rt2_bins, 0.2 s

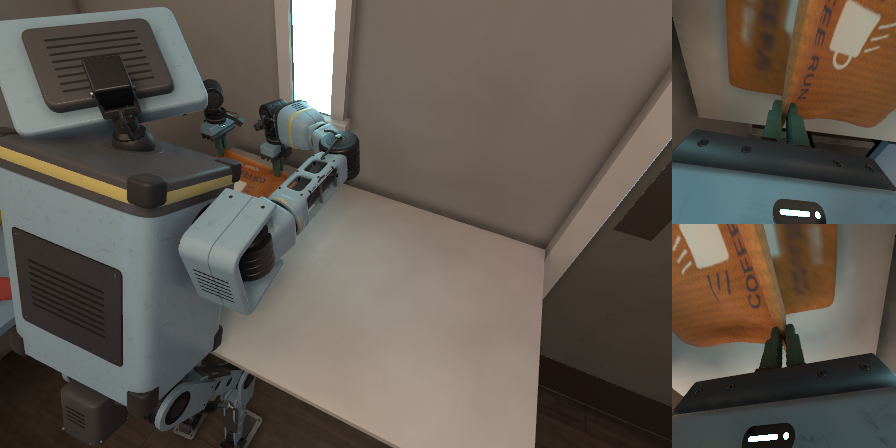R 545 -42 160, 0 0 -100, 99 -11 -1, 7. L 566 189 158, -1 -1 -100, -99 11 1, 8. Base. Camera -306 -545 887, 68 23 -70, 37 -93 5

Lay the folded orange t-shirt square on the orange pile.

0 136 127 119 128 128 128 239 137 127 120 128 128 128 239 128 128 128
